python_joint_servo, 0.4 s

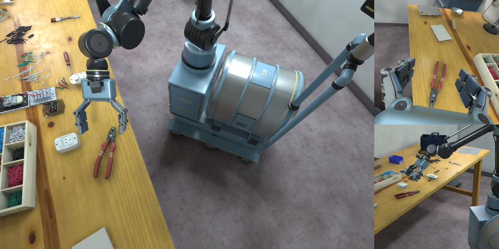R joints -70 5 121 37 56 125, 363 670 160, -29 70 -65, 92 39 0, 108. Camera 54 829 762, 11 -42 -90, -93 -37 6
arm.servo_j([-1.226, 0.091, 2.107, 0.652, 0.976, 2.189])
arm.gripper.move(0.108)

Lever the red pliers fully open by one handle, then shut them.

arm.gripper.move(0.120)
